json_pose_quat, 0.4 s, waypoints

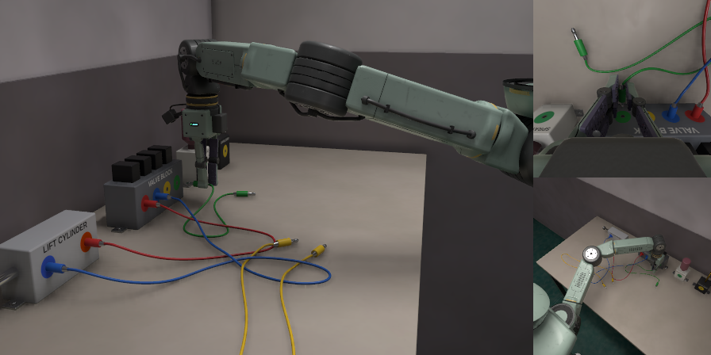R 830 -113 56, 0 0 -100, 2 100 0, 11. Base. Camera 408 936 380, 26 -93 -28, -96 -27 0
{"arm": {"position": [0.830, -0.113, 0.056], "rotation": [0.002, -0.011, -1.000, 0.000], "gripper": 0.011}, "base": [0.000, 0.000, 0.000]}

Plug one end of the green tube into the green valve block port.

{"arm": {"position": [0.841, -0.112, 0.056], "rotation": [-0.001, -0.004, -1.000, 0.000], "gripper": 0.000}}
